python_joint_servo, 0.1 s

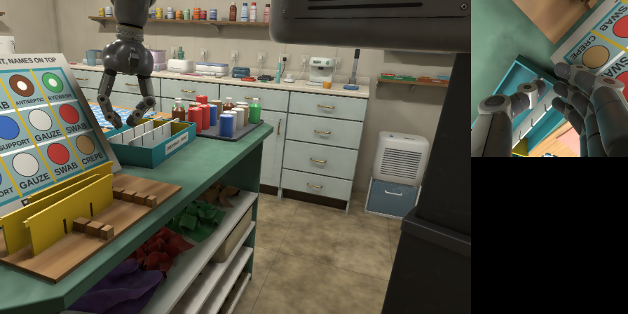R joints 11 51 28 105 -42 33 -38, 593 130 928, 4 11 -99, 42 90 12, 10, tips 0 -17 176, 30 15 178, 0 16 179, -30 15 178. Torso joints 911. Base. Camera -130 513 1109, 64 -69 -33, -72 -69 5
arm.servo_j([0.198, 0.898, 0.484, 1.824, -0.727, 0.578, -0.656])
arm.gripper.move(0.010)
arm.move_thumb(0.000, -0.017, 0.176)
arm.move_index(0.030, 0.015, 0.178)
arm.move_middle(0.000, 0.016, 0.179)
arm.move_ring(-0.030, 0.015, 0.178)
torso.move(0.911)
base.move(0.000, 0.000, 0.000)

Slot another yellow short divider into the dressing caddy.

arm.servo_j([0.053, 0.842, 0.402, 1.909, -0.679, 0.477, -0.373])
arm.gripper.move(0.009)
arm.move_thumb(0.000, -0.016, 0.175)
